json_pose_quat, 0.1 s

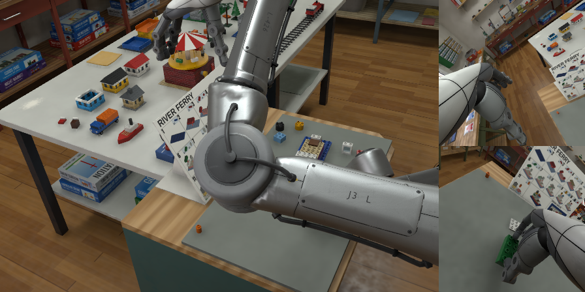R 454 -202 67, 0 -1 -100, 98 -21 0, 28, tips 15 20 122, 17 81 123, 7 48 72, -11 44 63. L 675 -4 599, 0 0 -100, -100 0 0, 104, tips 9 10 133, 25 -112 135, 6 -113 135, -11 -113 131. Base. Camera 293 661 957, 37 -71 -60, -90 -42 -6
{"right": {"position": [0.454, -0.202, 0.067], "rotation": [0.002, 0.778, 0.628, -0.004], "gripper": 0.028, "thumb": [0.015, 0.020, 0.122], "index": [0.017, 0.081, 0.123], "middle": [0.007, 0.048, 0.072], "ring": [-0.011, 0.044, 0.063]}, "left": {"position": [0.675, -0.004, 0.599], "rotation": [0.000, 0.707, -0.707, -0.001], "gripper": 0.104, "thumb": [0.009, 0.010, 0.133], "index": [0.025, -0.112, 0.135], "middle": [0.006, -0.113, 0.135], "ring": [-0.011, -0.113, 0.131]}, "base": [0.000, 0.000, 0.000]}

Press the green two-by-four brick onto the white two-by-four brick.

{"right": {"position": [0.477, -0.252, 0.088], "rotation": [0.001, 0.767, 0.642, -0.014], "gripper": 0.013, "thumb": [0.016, 0.032, 0.119], "index": [0.019, 0.069, 0.121], "middle": [0.007, 0.048, 0.069], "ring": [-0.011, 0.045, 0.061]}}
